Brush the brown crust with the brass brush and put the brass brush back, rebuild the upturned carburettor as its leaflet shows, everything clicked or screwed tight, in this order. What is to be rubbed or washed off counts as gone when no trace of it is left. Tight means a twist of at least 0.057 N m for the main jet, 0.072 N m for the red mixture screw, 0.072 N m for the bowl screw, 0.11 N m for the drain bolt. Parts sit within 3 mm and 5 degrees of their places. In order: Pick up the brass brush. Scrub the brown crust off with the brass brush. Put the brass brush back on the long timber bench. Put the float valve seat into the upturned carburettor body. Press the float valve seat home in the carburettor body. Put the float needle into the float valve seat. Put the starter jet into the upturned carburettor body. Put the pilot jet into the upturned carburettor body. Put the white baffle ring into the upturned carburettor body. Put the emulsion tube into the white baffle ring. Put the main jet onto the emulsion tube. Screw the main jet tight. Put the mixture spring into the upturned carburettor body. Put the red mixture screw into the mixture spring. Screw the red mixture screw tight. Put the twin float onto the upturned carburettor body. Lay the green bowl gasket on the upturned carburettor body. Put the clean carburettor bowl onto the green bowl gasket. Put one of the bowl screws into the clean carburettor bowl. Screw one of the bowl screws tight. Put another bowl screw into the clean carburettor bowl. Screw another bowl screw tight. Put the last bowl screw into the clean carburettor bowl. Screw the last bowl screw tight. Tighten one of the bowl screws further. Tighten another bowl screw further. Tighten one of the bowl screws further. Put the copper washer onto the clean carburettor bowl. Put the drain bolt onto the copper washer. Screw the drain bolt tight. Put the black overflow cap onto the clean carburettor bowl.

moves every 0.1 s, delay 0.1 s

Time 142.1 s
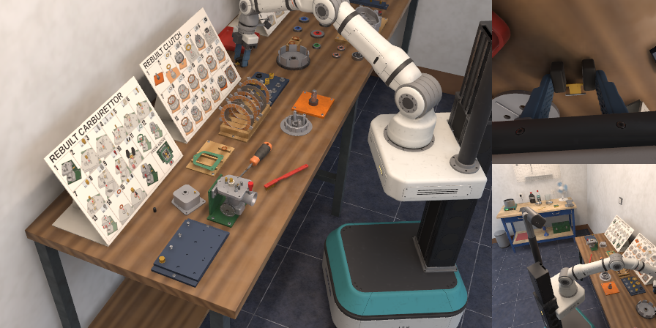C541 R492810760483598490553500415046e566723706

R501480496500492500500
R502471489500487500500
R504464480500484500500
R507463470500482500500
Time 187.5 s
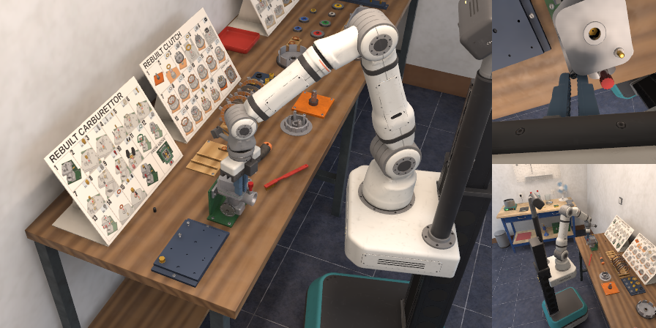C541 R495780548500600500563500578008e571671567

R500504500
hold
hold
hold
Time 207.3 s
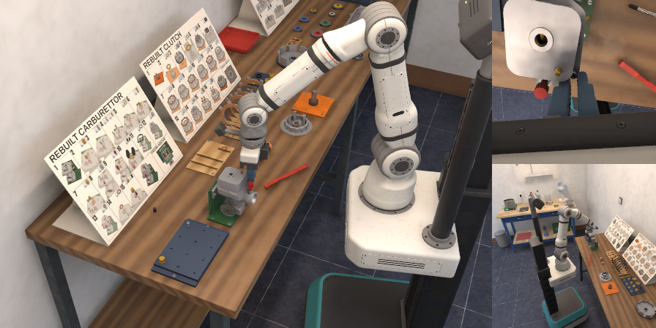C541 R502783564500600500517499598007e577669572

hold
hold
hold
hold
hold
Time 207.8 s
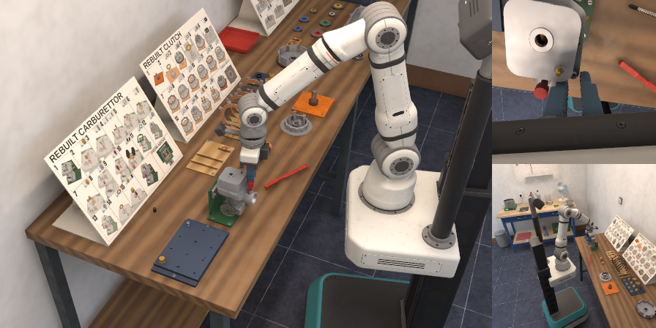C541 R502783564500600500517500598013e577669572

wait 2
R500497500
R500494500500501500486
R500495503500506500500
R500499506500512500500
R500501507500515500500
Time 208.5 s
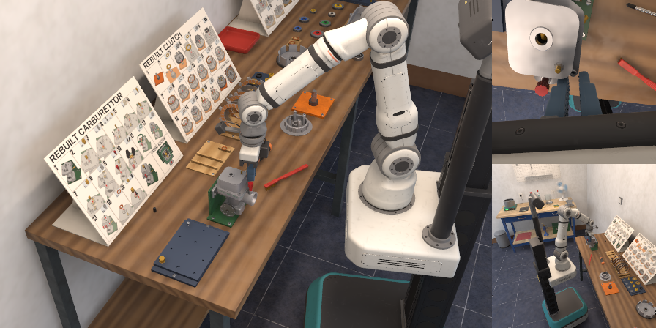C541 R502781564500600500521500598007e578669572

R501501507500516500500
R501500507500516501500
R500500508500516501500
R500501507500515500500
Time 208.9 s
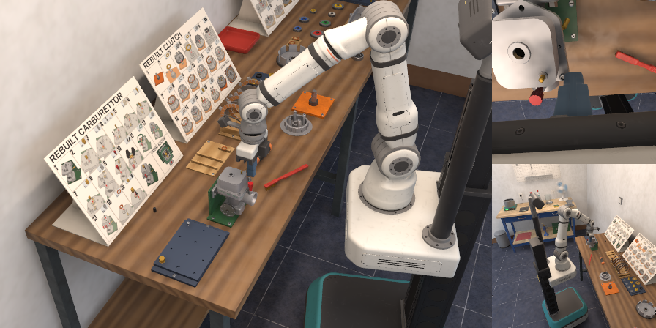C541 R503781567500600500542500591000e578669573

R500502506500514500500
R499504503500509500500
R498506499
R495505494
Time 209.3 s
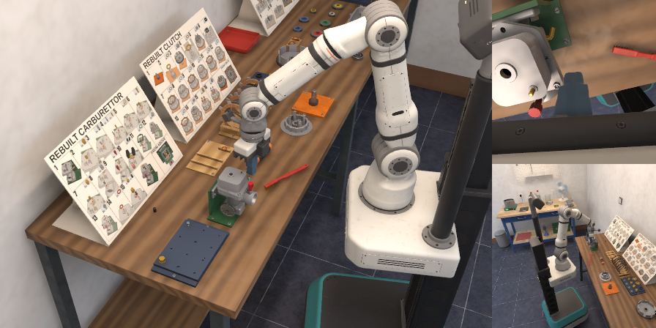C541 R502782569500600500559500581000e578669573

R494502490
R502500488
R509500487
R511500491
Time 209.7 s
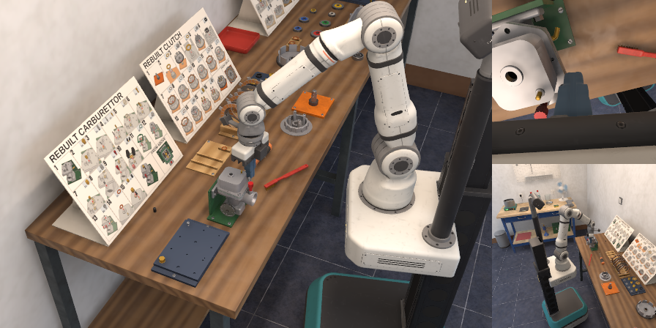C541 R502784567500600501559499581000e576670572

R507499499
R498499507
R490500511
R488500504
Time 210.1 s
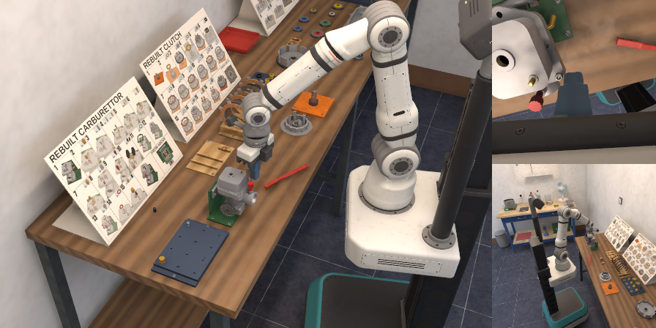C541 R504784567500600501559499581000e578669573

R491500494
R502499489
R509500487
R511500491
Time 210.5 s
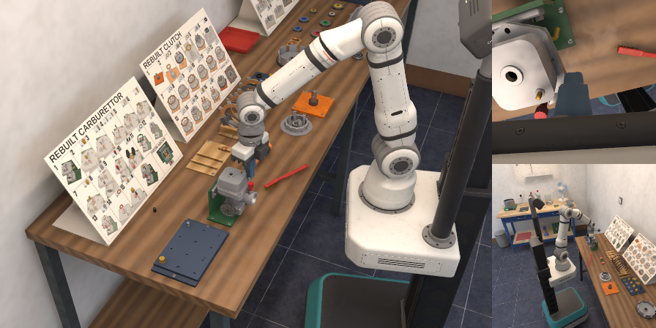C541 R502784567501600501559499581000e576670572

R507500499
R498499507
R490499510
R488500503
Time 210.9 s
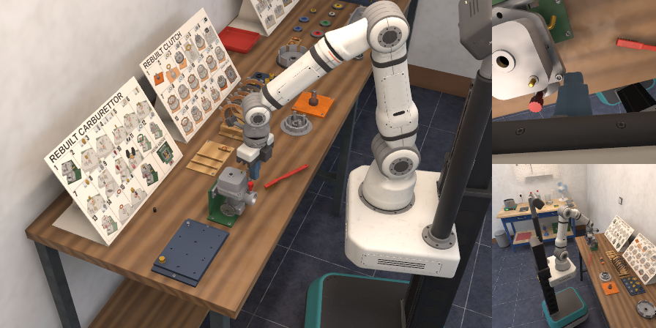C541 R504784567500600501559499581000e578669573

R492500494
R503500489
R509500487
R511500491
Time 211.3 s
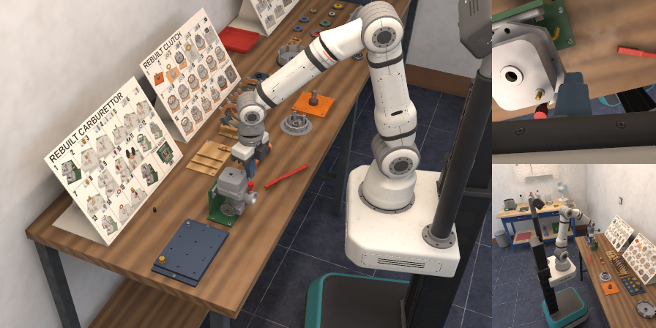C541 R502784567501600501559499581000e576670572

R507499499
R498499507
R490500511
R488501504
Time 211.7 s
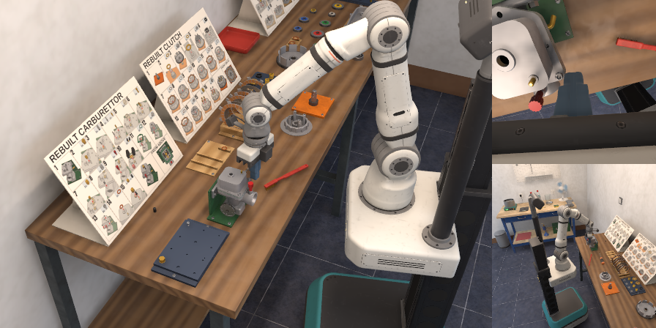C541 R504784567500600501559499581000e578669573

R492500494
R502499489
R509499487
R511499491
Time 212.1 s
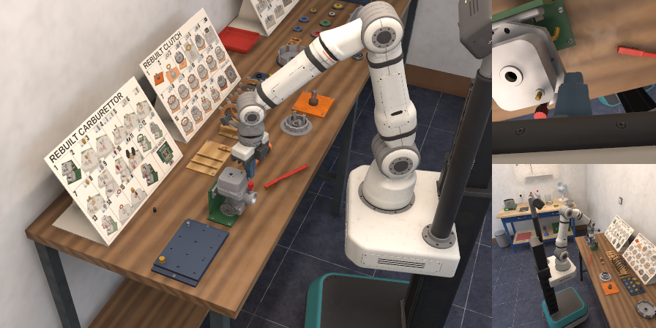C541 R502784567500600501559499581000e576670572

R510499497
R499499506
R490500511
R488500503
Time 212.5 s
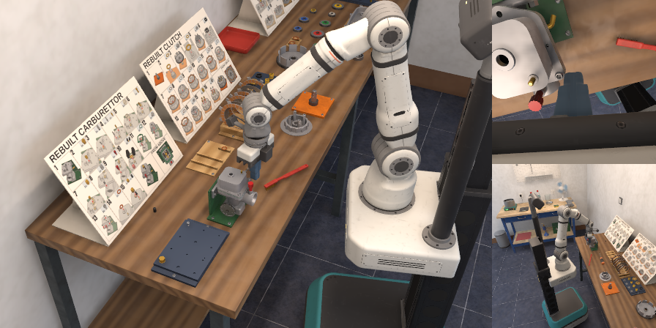C541 R504784567500600501559499581000e578669573

R492500494
R502499489
R509500487
R511500491
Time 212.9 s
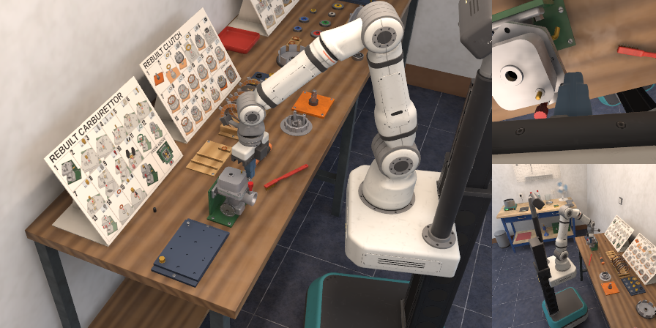C541 R502784567501600501559499581000e576670572

R507499499
R498499507
R490500510
R488500503
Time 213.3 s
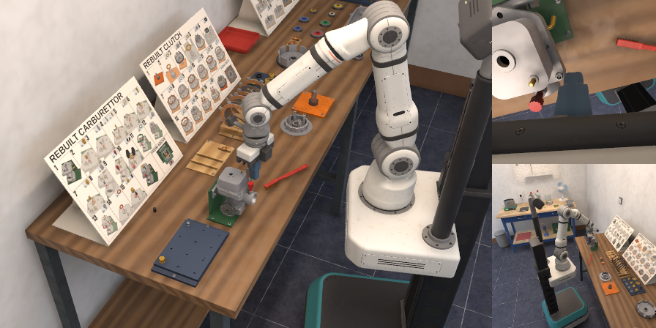C541 R504784567500600501559499581000e578669573

R492500494
R503500490
R509500487
R511500491
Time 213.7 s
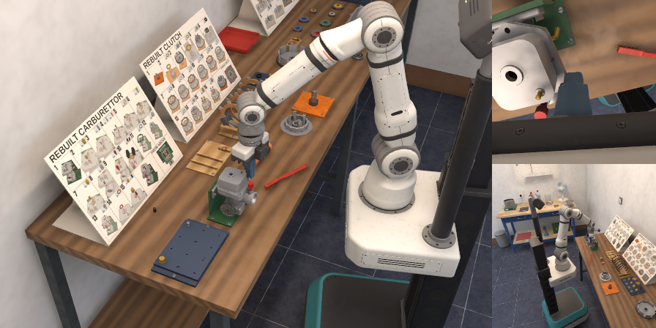C541 R502784567500600501559499581000e576670572

R508499498
R505499502
hold
hold
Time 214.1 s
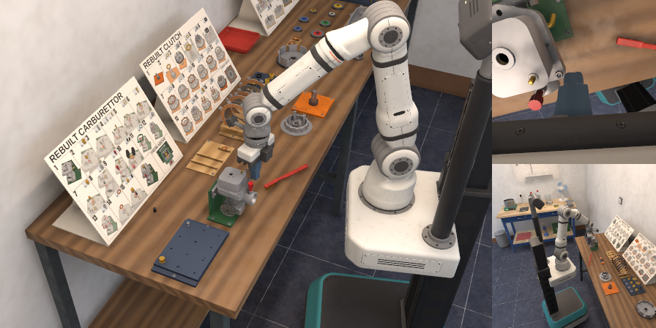C541 R505784566500600501559499581000e579669573

hold
R493500505
R487500509
R487500503
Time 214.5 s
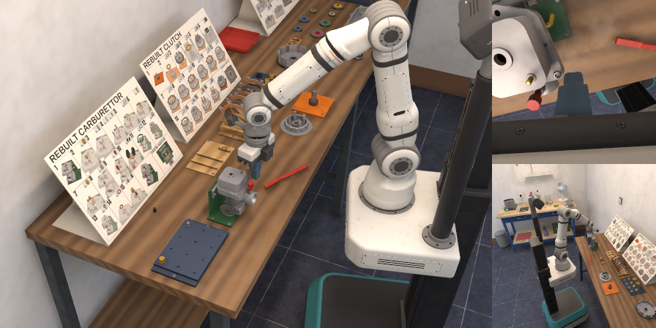C541 R505784567500600500559500581000e579669573

R492500494
R502500489
R509500487
R511500491
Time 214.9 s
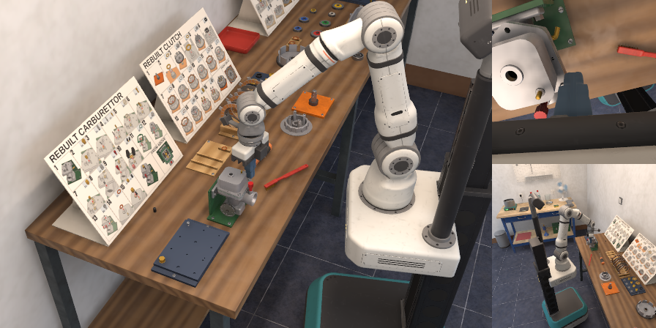C541 R502784567500600501559499581000e576670572

R508500499
R498499507
R490499510
R488500503
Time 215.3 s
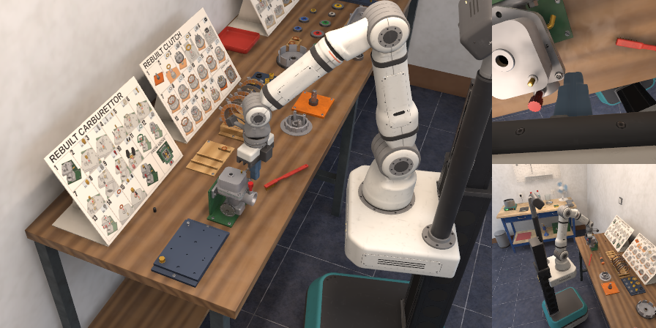C541 R504784567500600501559499581000e578669573

R492501494
R502500489
R509500487
R511500491
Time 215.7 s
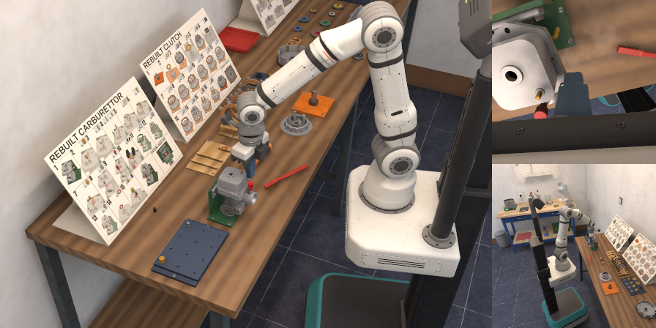C541 R502784567501600501559499581000e576670572

R510500498
R499500507
R490500510
R488500502
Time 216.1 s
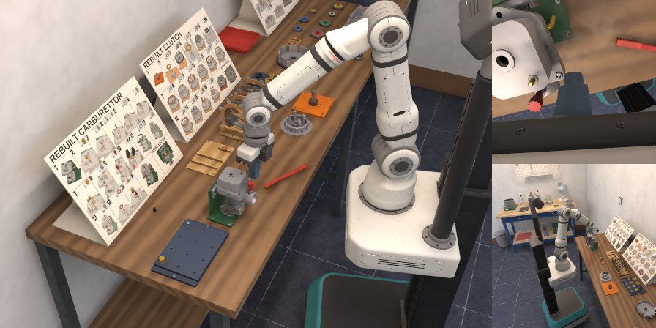C541 R504784567500600501559499581000e578669573

R492500494
R502500490
R509500487
R512500491
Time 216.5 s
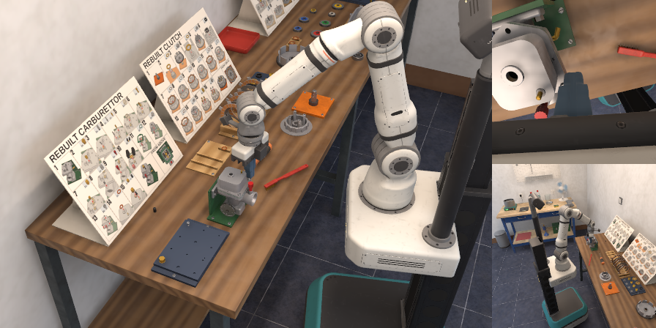C541 R501784567500600501559499581000e576670572

R510500497
R500500505
R490500511
R488500504
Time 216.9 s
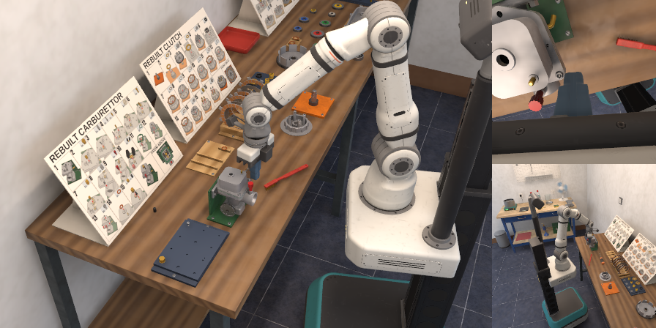C541 R504784567500600501559499581000e578669573

R492500494
R502499489
R509500487
R513500489
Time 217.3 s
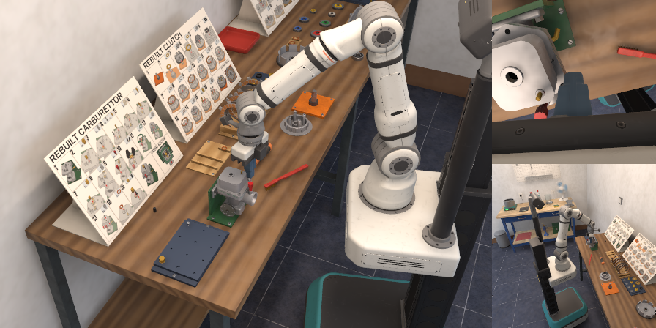C541 R501784568500600501559499581000e576670572

R516499493
R510496500
R505494503
R503495501
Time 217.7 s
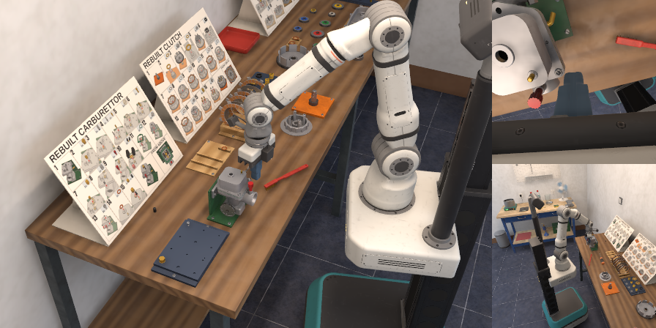C541 R506783566500600501559499581000e580669573

hold
hold
R500500500
R500499499
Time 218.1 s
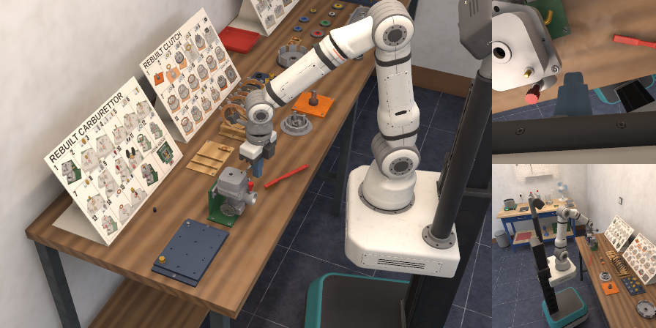C541 R506782566500600500559500581000e582668573

R500496500
R500493500500500500517
R499486498500499500500
R497479494500497500500
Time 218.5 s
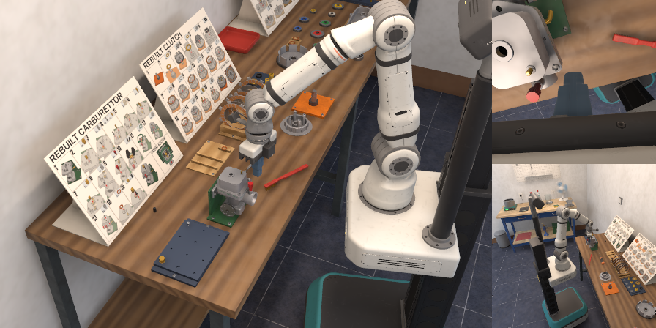C541 R506780566500600500559500581000e582668573

R491475483500494500500
R483476471500492500500
R474487462500491499500
R468499461499491499500
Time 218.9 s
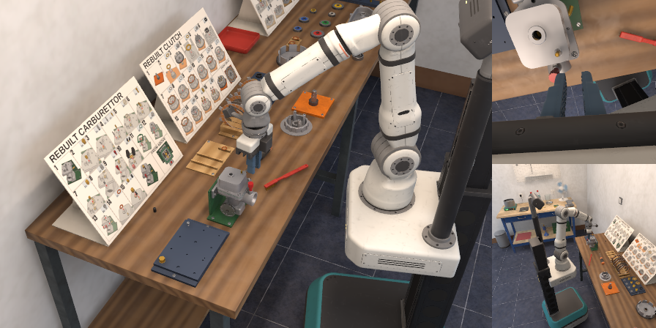C541 R503771559500600500552500585017e584668572

R462510466499492500500
R459517472499493500500
R457523480500493500500
R455528488500493500500
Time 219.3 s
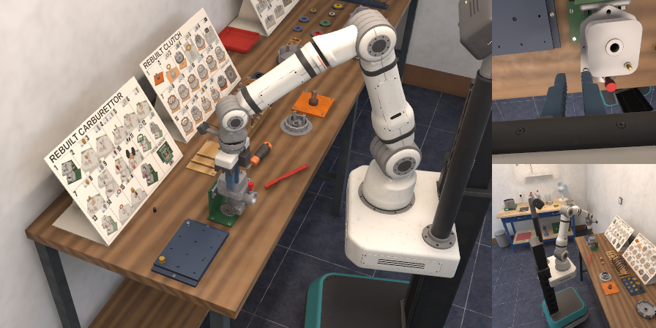C541 R488773545501600500542500591017e567673566

R456531496499493501500
R457533501499493501500
R460535506500494501500
R464536508500494501500
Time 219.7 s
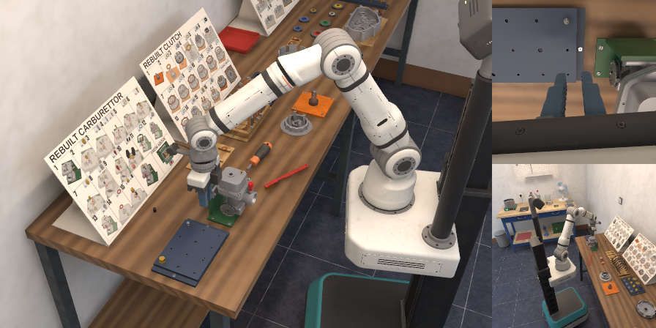C541 R469786542501600500532500595017e548683561

R474534508500494500500
R483530506500494500500
R491521504500496501500
R497512502500498501500
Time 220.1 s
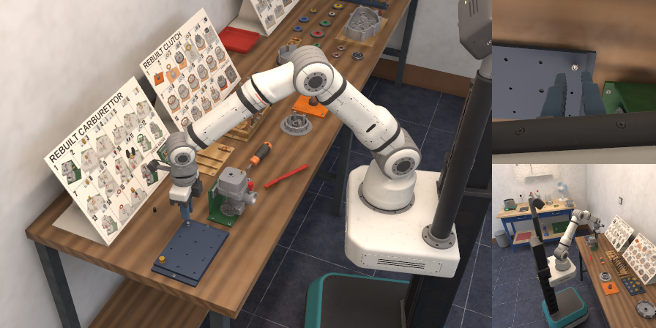C541 R458800544502600500524499597017e535693561

R500505501
hold
hold
hold
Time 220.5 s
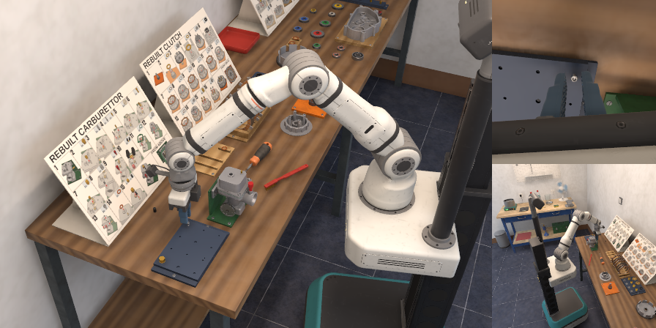C541 R457804545501600500522500598017e533695561

hold
R500504500
R500508500499499500500
R500510500
R500508500500500500500
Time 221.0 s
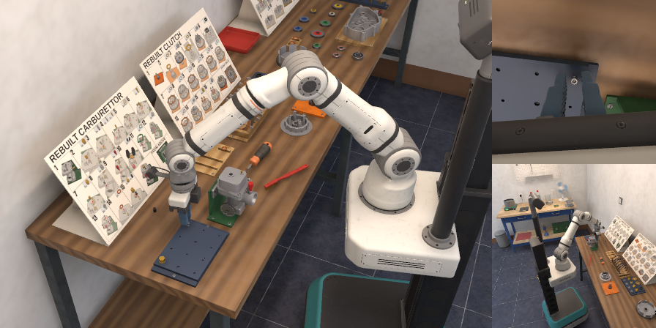C541 R457806545501600499521500598017e532695561

R500505500
hold
hold
R501499500500500500494
hold
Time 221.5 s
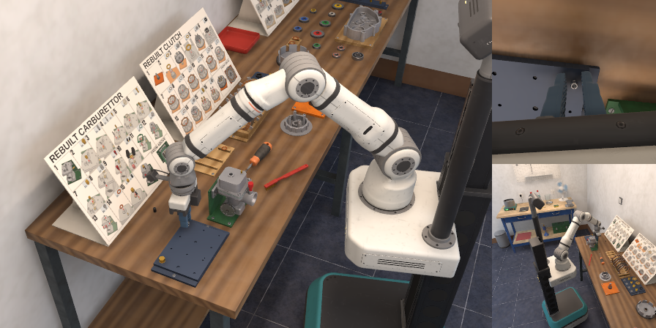C541 R457808545501600500522500598017e531696560

hold
hold
R500500500500500500497
hold
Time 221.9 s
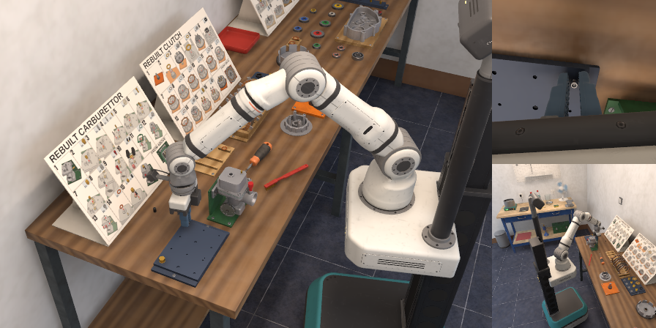C541 R457807545501600500522500598008e532696560

R500500500500500500497
hold
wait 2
R500494500
R500487500
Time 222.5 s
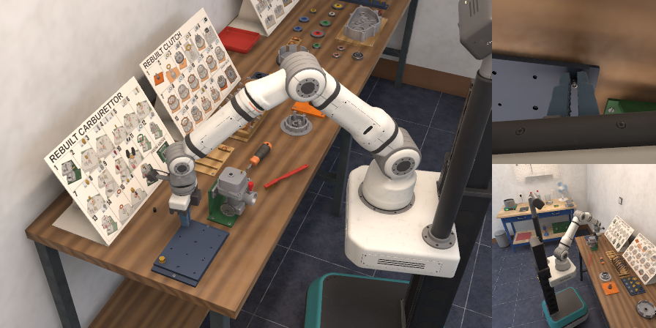C541 R457807545501600500522500598008e532696560

R502479502500501500500
R505474505500503500500
R512466510500505500500
R519459516500506500500
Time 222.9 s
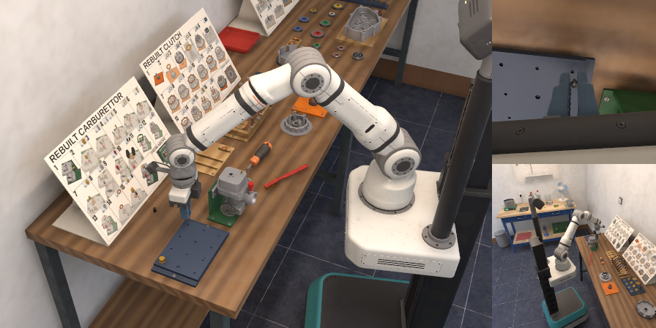C541 R458800546501600500523500597008e535693561

R524456521500505500500
R527459524500505500500
R528463525500505500500
R529467526501506500500
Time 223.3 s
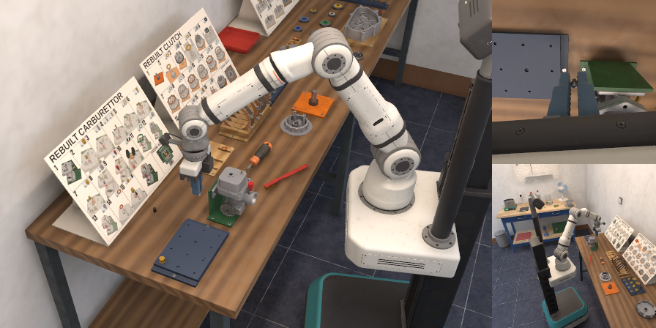C541 R467783554500600499531500595008e549682567

R526474523501506500500
R521485519500506500500
R513502512500505499500
R505516506
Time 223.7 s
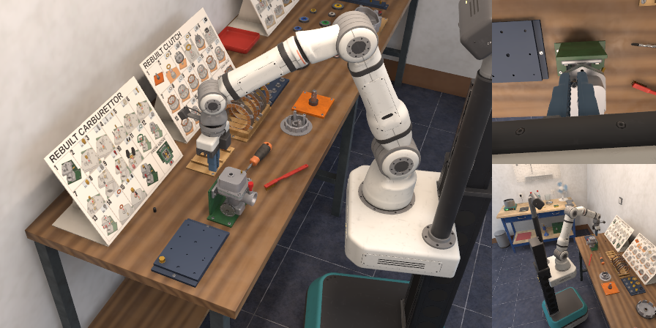C541 R478772563500600500539500592008e562674571

R501520501
R500516500
R501508500
R500503499
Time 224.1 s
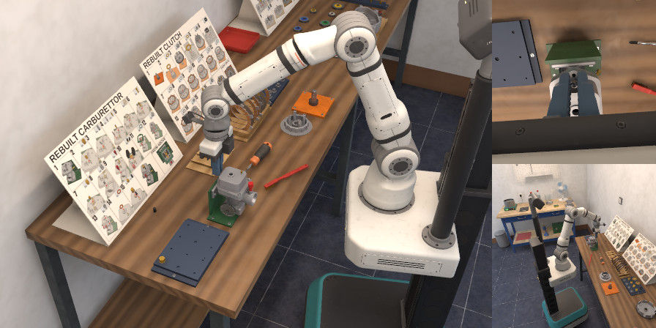C541 R479778565501600500541500591008e560675571

hold
R500500500
hold
R500500500500501500500
hold
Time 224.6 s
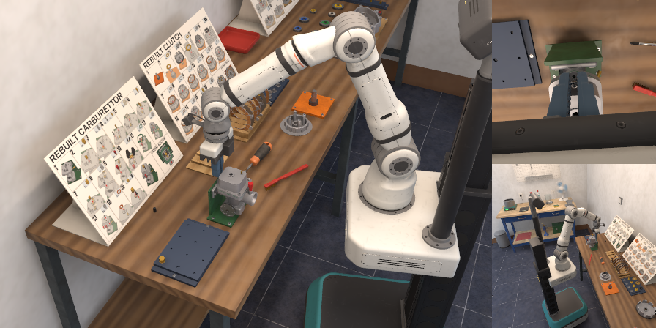C541 R479779565501600500541500591008e560675571

hold
R500500500
R500501500
R500503500
R500504500
R500504500
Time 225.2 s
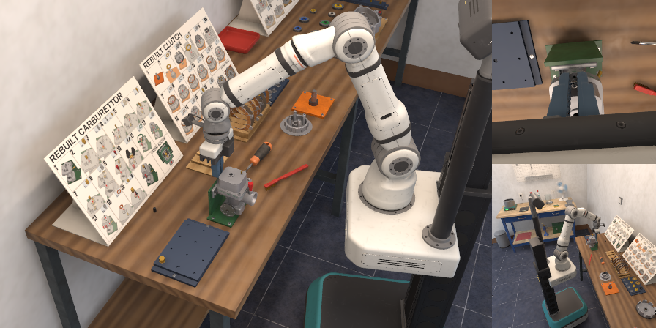C541 R479780565501600500542500591008e560676571

R500504500
hold
hold
hold
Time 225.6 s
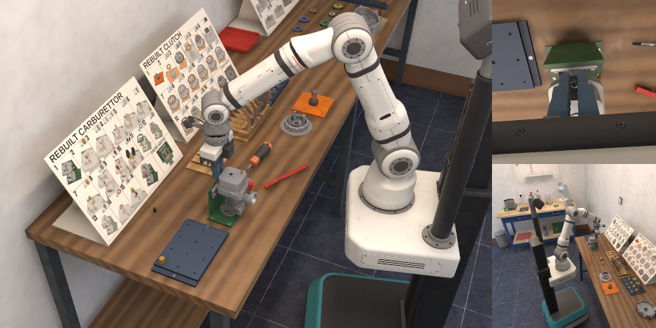C541 R479782565501600500542500591008e559676571

R500501500
R500503500
R500503500
R500502500
R500501500
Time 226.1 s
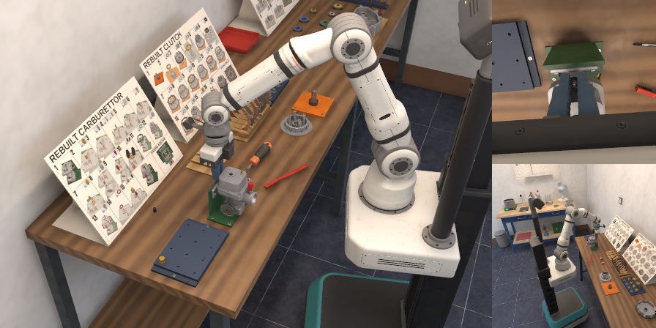C541 R479782565501600500542500591008e558676571

hold
R500500500
hold
R500500500500500501506
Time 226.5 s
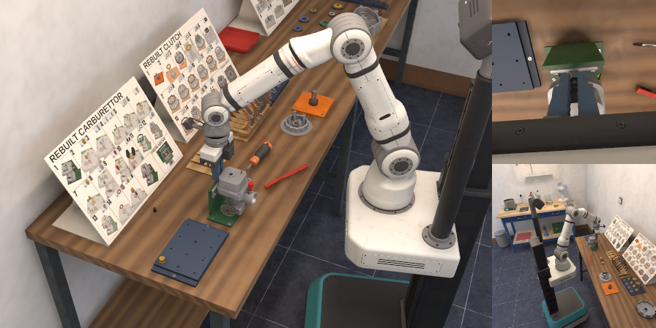C541 R479783565501600500542500591008e558676571

hold
hold
hold
hold
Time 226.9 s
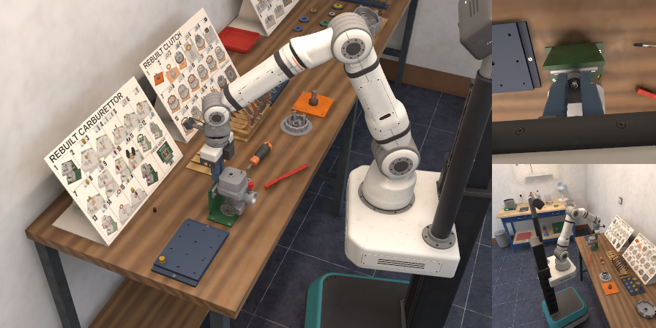C541 R479783565500600500542500591014e559676571

hold
R500497500
R499495500500500500486
R491496500
R484500499500496500500
R487502499500478500500
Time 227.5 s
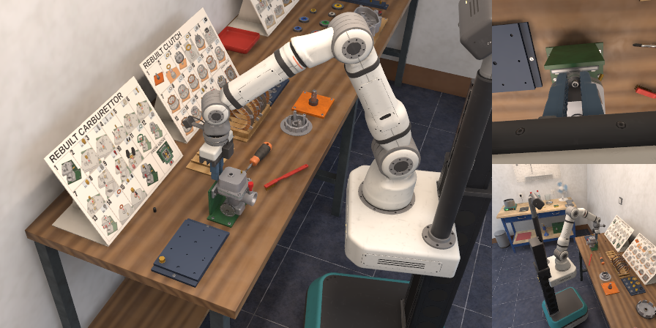C541 R478781565500600500542500591013e558676571

R495501500500459500500
R501499500500448500500
R500499500501446500500
R500500500501446500500
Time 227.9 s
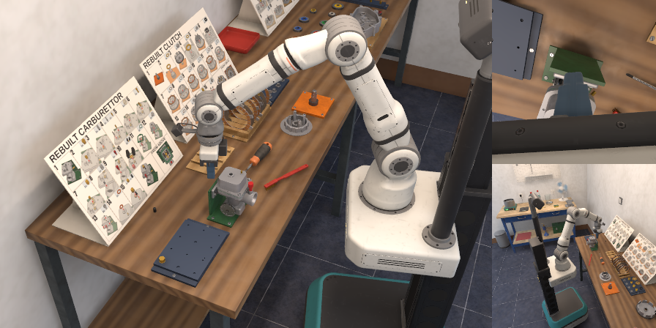C541 R474782564500600500493500600000e555678571

R500500500500446500500
R501500500500446500500
R500500500501450500500
R501503499501468500500
